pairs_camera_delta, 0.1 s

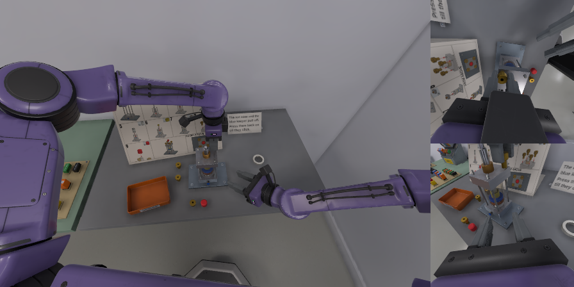R 74 129 643, -68 -17 71, 65 -60 47, 44. L -6 2 643, 0 62 78, 4 78 -62, 22. Base. Head 6 51. Camera 681, 0 -62 -78

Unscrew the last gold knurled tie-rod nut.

R: position x=+0 y=+0 z=+0 | L: position x=+0 y=+0 z=-1 rotation rx=+0.0 ry=-21.2 rz=-26.6 grip=-22 | base forward=+0 left=+0 turn_left=+0.0
